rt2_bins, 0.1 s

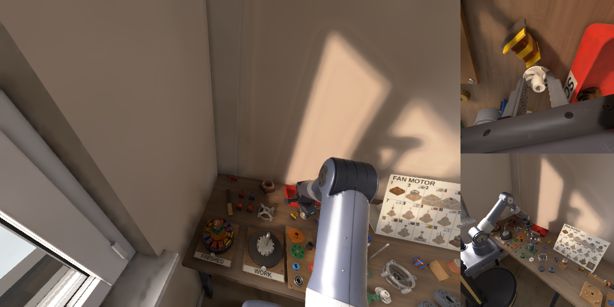R 596 -54 25, 15 -24 -96, 86 51 1, 30. Base. Camera 25 180 764, 77 24 -59, 30 -95 0

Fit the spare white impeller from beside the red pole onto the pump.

0 129 126 128 141 136 128 186 128 128 128
